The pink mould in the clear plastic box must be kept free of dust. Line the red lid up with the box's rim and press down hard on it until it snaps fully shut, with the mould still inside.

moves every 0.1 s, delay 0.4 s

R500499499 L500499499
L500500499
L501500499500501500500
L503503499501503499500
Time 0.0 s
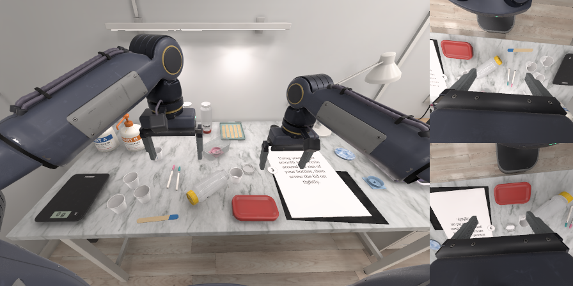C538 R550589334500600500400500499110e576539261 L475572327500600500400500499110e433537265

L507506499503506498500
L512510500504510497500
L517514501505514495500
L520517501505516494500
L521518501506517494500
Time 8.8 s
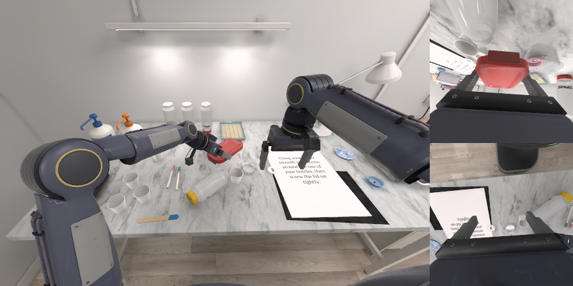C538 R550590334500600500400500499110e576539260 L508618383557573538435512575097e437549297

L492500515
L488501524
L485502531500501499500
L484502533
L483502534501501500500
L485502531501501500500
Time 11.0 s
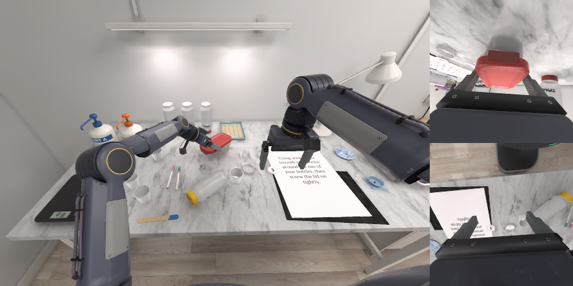C538 R550590334500600500400500499110e576539260 L498627409558572538436512576097e438566315

L502500496502501503500
L501502497504501505500
L501503497505500506500
L501503498505500506500
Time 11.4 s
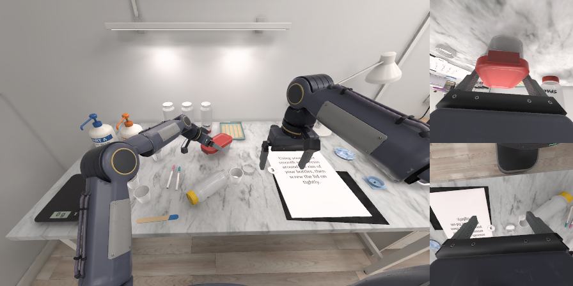C538 R550590334500600500400500499110e576539260 L499627408556574536436512576097e440566315

L501501498503500504500
L500500499
hold
hold
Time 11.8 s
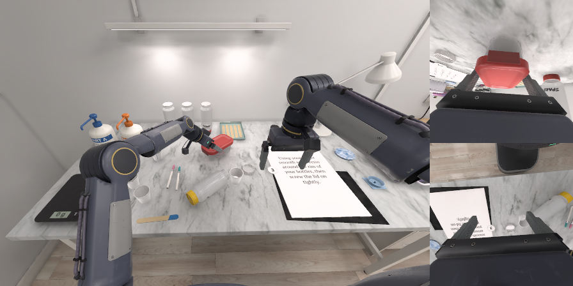C538 R550590334500600500400500499110e576539260 L499629407551576540436503576097e442563313

hold
L500501499
L500504499
L499505499
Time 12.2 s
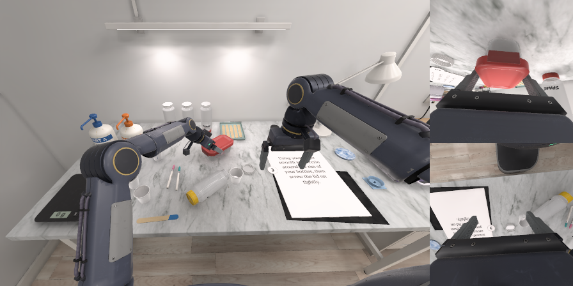C538 R550590334500600500400500499110e576539260 L499629407549577541436500577097e443563313

L499506498
L499509498
L499511498
L499513498
L499516499
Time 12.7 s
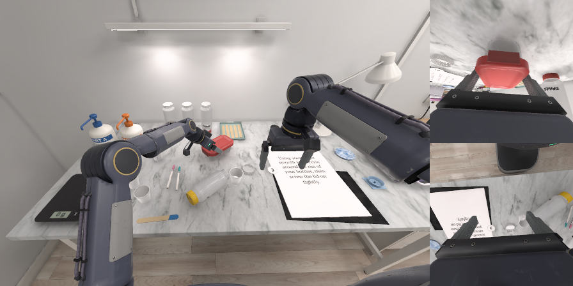C538 R550590334500600500400500499110e576539260 L500630408550576542436500577097e442563313

L499518499
L499521499
L499523499
L499525499
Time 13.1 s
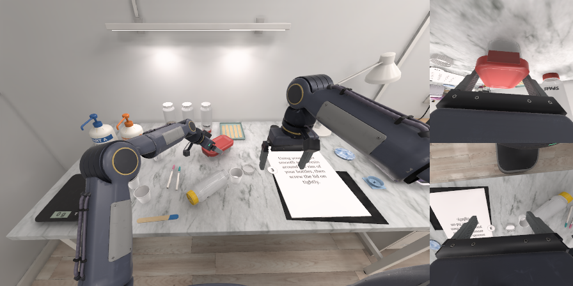C537 R550590334500600500400500499110e576539261 L500630408550575542436500576097e442564314

L499527499
L499501500499500501500
hold
hold
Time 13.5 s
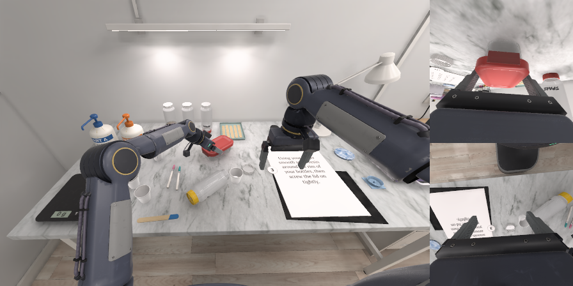C537 R550590334500600500400500499110e576539262 L500630409551575543436500576097e441564315

L500501497
L500501497499500501500
hold
R500500499 L500501498499501502513
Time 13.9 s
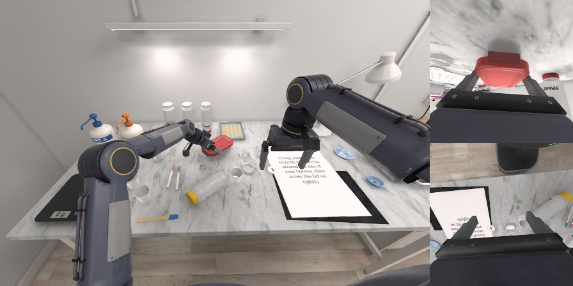C538 R550589334500600500400500499110e576539260 L499630408551575543436500576097e441563313

L499501497
hold
hold
hold
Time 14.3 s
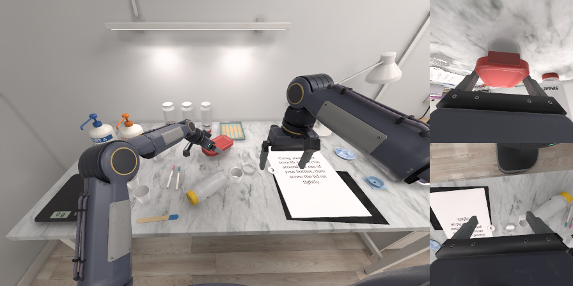C538 R550589334500600500400500499110e576539260 L499630408551575543435500576097e441563313

L500499499499500501500
hold
L500498499
L499495499
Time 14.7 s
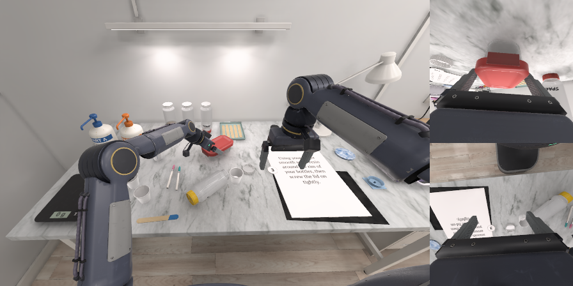C538 R550590334500600500400500499110e576539260 L499631407550576542436500577110e442563313

L499488498
L499480497
L497473492
L495471485
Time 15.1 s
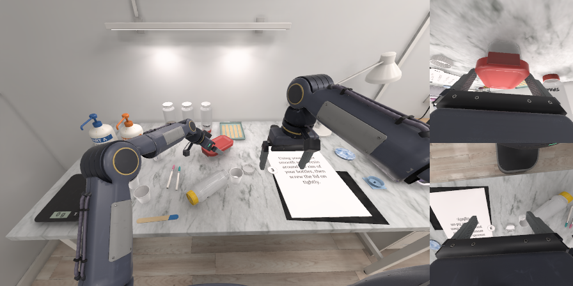C538 R550590334500600500400500499110e576539260 L499630407550576541436500577110e442563313

L493469477
L492470473
L492472472
L493475474
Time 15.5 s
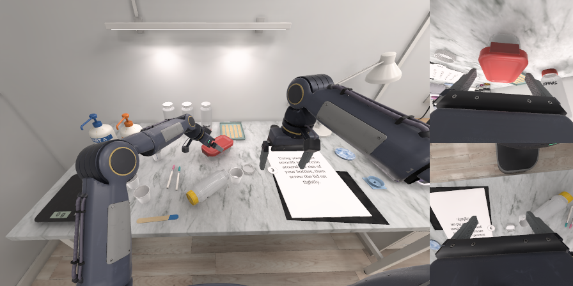C538 R550590334500600500400500499110e576539260 L498622405550576542436500577110e441558308

L495481481
L497489489
L499495495
hold
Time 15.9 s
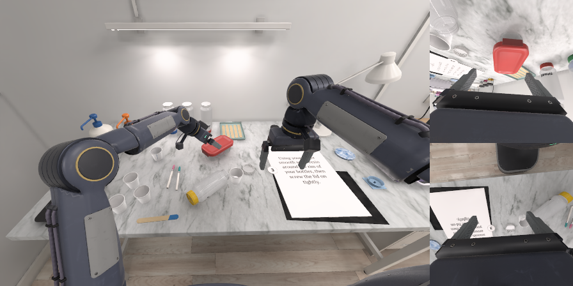C538 R550590334500600500400500499110e576539260 L495608394550576542436500577110e437550297

hold
L499500499
hold
hold
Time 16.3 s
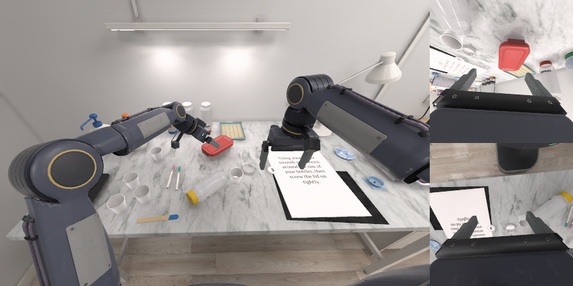C538 R550590334500600500400500499110e576539260 L494605391550576541436500577110e436548294

hold
hold
hold
hold
hold
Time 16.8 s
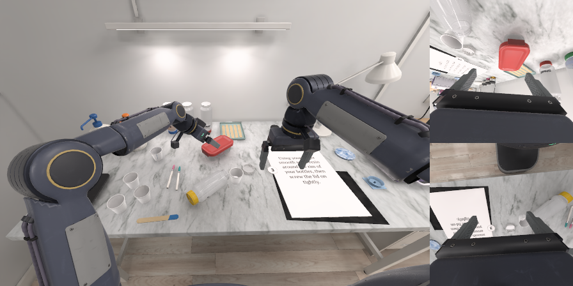C538 R550590334500600500400500499110e576539260 L494605391550576541436500577110e436548295

hold
hold
hold
hold
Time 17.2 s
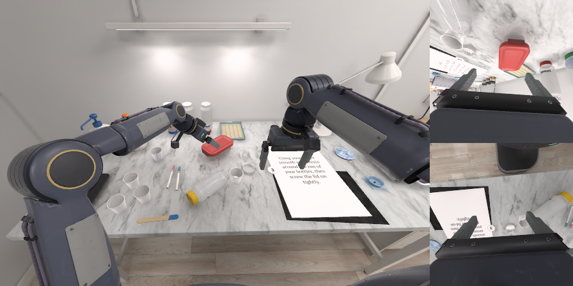C538 R550590334500600500400500499110e576539260 L494605391550576541436500577110e436548295

hold
hold
hold
hold
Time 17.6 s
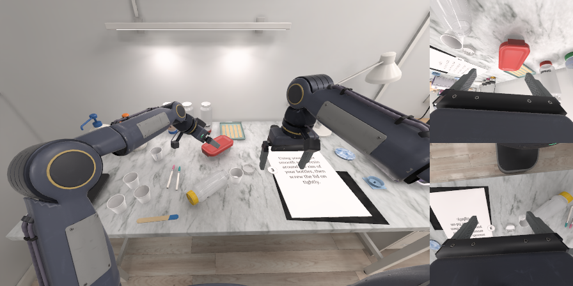C538 R550590334500600500400500499110e576539260 L494605391550576541436500577110e436548295

done
